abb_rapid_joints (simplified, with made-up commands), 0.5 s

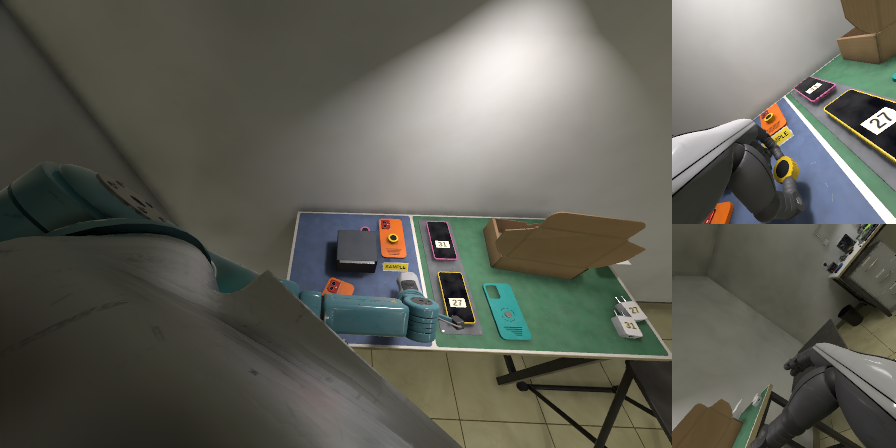R joints -12 32 -13 16 22 87 126, 202 -508 104, 81 57 11, 58 -81 -11, 96, tips 15 -12 123, 21 106 124, 4 106 125. L joints 16 4 -52 77 -28 -80 100, 419 94 43, 13 -4 -99, -73 -68 -7, 16, tips 17 -25 107, 17 -67 108, 6 -44 63. Torso joints 480. Base. Head 42 52. Camera 80 50 730, 46 41 -79, 67 -74 0
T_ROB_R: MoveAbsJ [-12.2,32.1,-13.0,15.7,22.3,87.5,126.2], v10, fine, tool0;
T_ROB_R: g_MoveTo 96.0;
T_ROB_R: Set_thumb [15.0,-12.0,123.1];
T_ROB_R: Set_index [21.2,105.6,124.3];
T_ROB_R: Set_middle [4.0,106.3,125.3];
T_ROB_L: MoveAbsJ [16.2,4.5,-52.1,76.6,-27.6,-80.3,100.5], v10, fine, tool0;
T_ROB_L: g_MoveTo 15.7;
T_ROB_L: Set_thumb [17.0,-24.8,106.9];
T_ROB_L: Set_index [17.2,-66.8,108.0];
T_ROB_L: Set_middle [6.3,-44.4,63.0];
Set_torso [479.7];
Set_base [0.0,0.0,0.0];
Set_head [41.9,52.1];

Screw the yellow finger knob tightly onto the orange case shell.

T_ROB_R: MoveAbsJ [-12.0,31.8,-12.0,15.3,21.1,87.5,126.4], v10, fine, tool0;
T_ROB_L: MoveAbsJ [1.9,11.0,-46.9,94.3,-35.4,-87.6,116.2], v200, fine, tool0;
T_ROB_L: g_MoveTo 0.9;
T_ROB_L: Set_thumb [17.0,-31.2,104.4];
T_ROB_L: Set_index [18.4,-58.6,105.3];
T_ROB_L: Set_middle [6.3,-44.7,62.9];
Set_base [0.0,-0.1,0.0];
